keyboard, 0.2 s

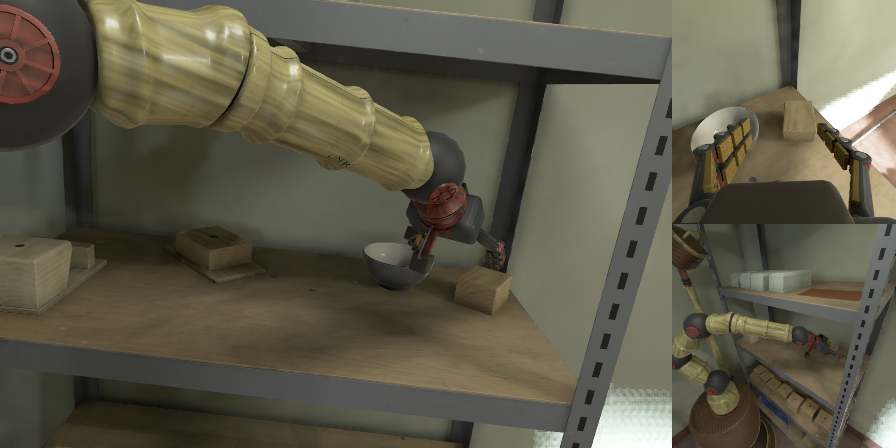R 227 243 754, 40 58 71, 86 1 -50, 104. Camera 345, 3 27 96, 99 -10 0

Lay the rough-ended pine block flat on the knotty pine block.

> d31 f7 w7 e3
